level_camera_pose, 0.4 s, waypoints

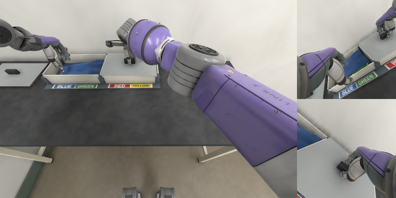R -102 386 536, -1 100 3, -15 -3 99, 15, tips 19 30 124, 21 61 126, 5 59 125, -12 56 121. L -360 303 410, 0 100 8, 0 8 -100, 44, tips 15 -17 125, 21 -76 125, 4 -76 125, -13 -77 122. Base. Head 0 54. Camera 470, 0 81 58, 100 0 0
R475597384499600503485497599015t500500500i500500500m500500500r500500500 L410576352500600508500508400044t500500500i500500500m500500500r500500500 B500500500 E500500

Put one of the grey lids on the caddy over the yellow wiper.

R474597384499600503485497599035t498488500i500513499m500513500r500511500 L410576353500600508500508400043
